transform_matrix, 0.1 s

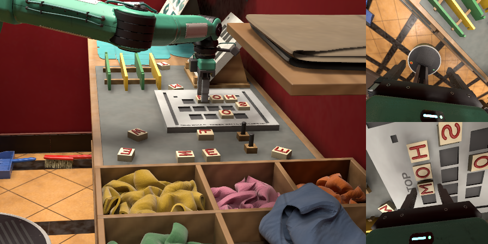R 690 -345 49, 0 0 -100, -36 -93 0, 56. L 359 83 284, 0 0 -100, 17 -99 0, 110. Base. Camera -251 -1805 636, 48 80 -37, 87 -50 4
right matrix: 0.933 -0.361 -0.004 0.690 -0.361 -0.933 -0.003 -0.345 -0.003 0.005 -1.000 0.049; gripper: 0.056
left matrix: 0.986 0.166 -0.004 0.359 0.166 -0.986 -0.002 0.083 -0.004 0.001 -1.000 0.284; gripper: 0.110
base: 0.000 0.000 0.000

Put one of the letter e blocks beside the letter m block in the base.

right matrix: 0.933 -0.360 0.001 0.679 -0.360 -0.933 -0.008 -0.366 0.004 0.007 -1.000 0.069
left matrix: 0.986 0.166 -0.003 0.359 0.166 -0.986 -0.002 0.083 -0.004 0.001 -1.000 0.284
